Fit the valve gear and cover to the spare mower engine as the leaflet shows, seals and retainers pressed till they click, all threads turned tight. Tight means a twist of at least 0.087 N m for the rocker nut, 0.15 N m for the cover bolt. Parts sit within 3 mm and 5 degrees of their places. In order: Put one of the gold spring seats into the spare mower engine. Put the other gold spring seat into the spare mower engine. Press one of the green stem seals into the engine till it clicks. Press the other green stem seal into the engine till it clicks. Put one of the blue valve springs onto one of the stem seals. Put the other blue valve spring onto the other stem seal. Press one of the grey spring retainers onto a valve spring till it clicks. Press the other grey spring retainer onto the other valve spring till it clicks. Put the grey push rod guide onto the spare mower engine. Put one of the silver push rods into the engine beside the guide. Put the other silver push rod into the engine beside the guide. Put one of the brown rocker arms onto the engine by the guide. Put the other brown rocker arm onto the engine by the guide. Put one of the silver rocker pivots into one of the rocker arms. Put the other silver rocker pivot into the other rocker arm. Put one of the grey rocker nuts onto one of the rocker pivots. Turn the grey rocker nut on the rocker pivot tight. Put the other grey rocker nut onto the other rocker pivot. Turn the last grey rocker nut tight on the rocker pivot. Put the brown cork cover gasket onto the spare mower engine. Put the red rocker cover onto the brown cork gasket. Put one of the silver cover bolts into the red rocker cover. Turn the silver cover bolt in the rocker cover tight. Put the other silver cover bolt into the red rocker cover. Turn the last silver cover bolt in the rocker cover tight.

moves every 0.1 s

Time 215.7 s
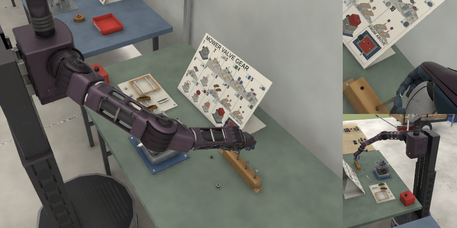C545 R566747452506600505570492571000t514529591i516546592m505537562r492534555l482532550e491679412

Rt501504497i501496497m500500497r500500497l500500498
Rt501504498l501500498
R498497501t500504499
R498496501m500500497r500500498l501500498
R499494501r500500498
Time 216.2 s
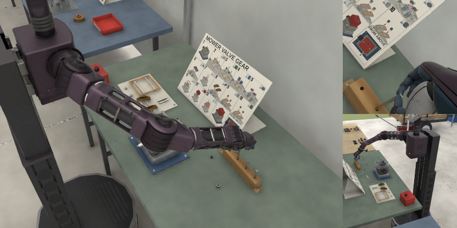C545 R566746452506600505570492571000t514530590i516545591m506537559r492534552l483533547e491678411

R499492501m500500497r500500498l500500498
R499490501
R499488501t501504498m500500498r500501498l500501499
R498484501
R499481500e501488496
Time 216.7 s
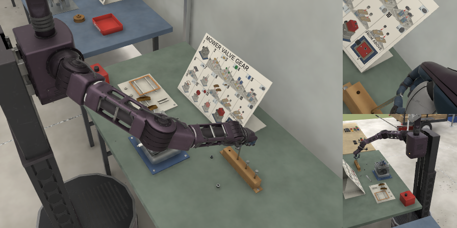C545 R566740453506600505570492571000t514530590i516545591m506537555r492534549l482533545e491676410

R499486500
Rm500501499r500501499l500501499
R498499501500500501500
hold
hold
hold
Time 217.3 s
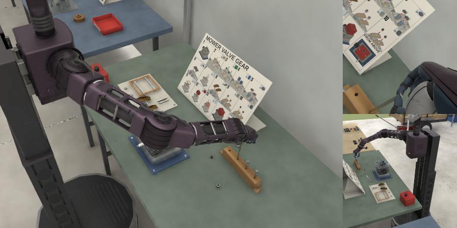C545 R566738453505600506570493571000t514530590i516545591m506538554r492535549l482534544e491673409

R499494501
R499489501
R499484500
R498482500
R498486501
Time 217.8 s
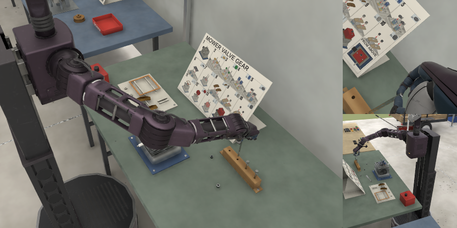C545 R566733452505600506570493571000t514530590i516545591m506538554r492535549l482534544e491671408

hold
hold
hold
R491491503500498500500
R482483506500495500500
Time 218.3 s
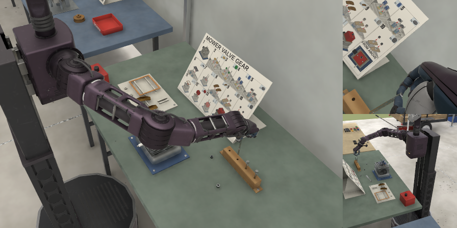C545 R564730453505600506569493572000t514530590i516545591m506538554r492535549l482534544e490670407

R468475509500490499500
R458473513500485500500
R452473515500483500500
R449475516500482500500
R448477516500482500500
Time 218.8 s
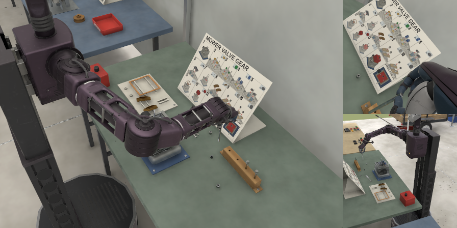C545 R544718459505600506548492587000t514530590i516545591m506538554r492535549l482534544e482664396

R448477517500481501500
R448479517500481501500
R448480517501482501500
R446481518501482501500
R447482518501482500500
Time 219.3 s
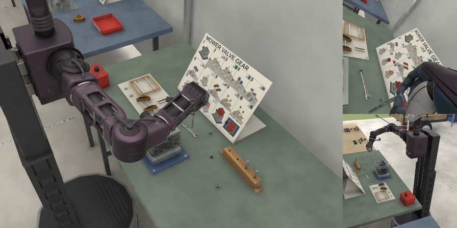C545 R518708467503600508520492598000t514530590i516545591m506538554r492535549l482534544e474661389

R449485517500482500500
R452488516500484501500
R461492513500488501500
R469496511500491501500
R479500508
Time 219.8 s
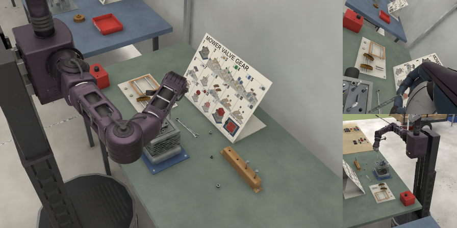C545 R499704473501600508499492600000t514530590i516545591m506538554r492535549l482534544e472660387

R486503506501498501500
R492503503
hold
hold
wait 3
R500500502
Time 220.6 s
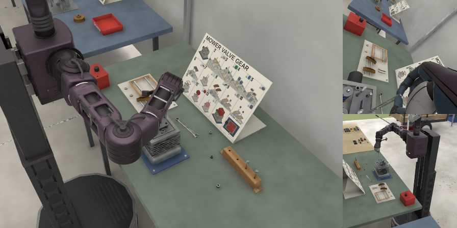C545 R496705474500600509499491600000t514530590i516545591m506538554r492535549l482534544e471660387

hold
R500500501
R500500501
hold
hold
R499503500499500499500
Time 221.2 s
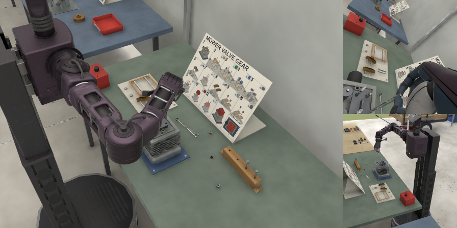C545 R497705474500600509499491600000t514530590i516545591m506538554r492535549l482534544e472660387

R499507499
R499507499t501504498i500497499
R499506499500500499500
R499504500
hold
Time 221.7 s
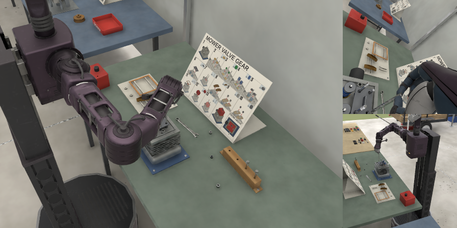C545 R497708473502600508498492600000t514531590i516545592m506538554r492535549l482534544e471660387

R499501501
hold
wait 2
R499501503
R500502505
R500503505
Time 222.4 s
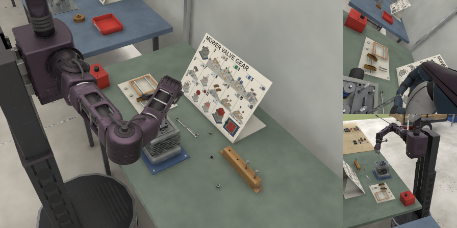C545 R497709474502600508498492600000t515531590i516545592m506538554r492535549l482534544e472661387

R500503503
R499502501
hold
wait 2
R500500501
R500501501
